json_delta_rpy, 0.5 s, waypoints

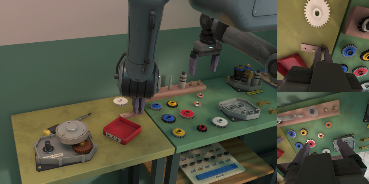R 429 -221 156, 0 0 -100, 0 -100 0, 94. L 431 61 22, 0 0 -100, 1 -100 0, 14. Base. Camera -480 511 682, 78 -38 -50, -41 -91 5

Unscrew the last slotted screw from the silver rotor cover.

{"right": {"position": {"x": -0.2, "y": 0.0, "z": 0.2}}, "left": {"position": {"x": -6.1, "y": 15.2, "z": 35.9}, "rotation": {"roll": 0.0, "pitch": -0.1, "yaw": -6.0}}, "base": {"forward": 0.0, "left": 0.2, "turn_left": 0.0}}
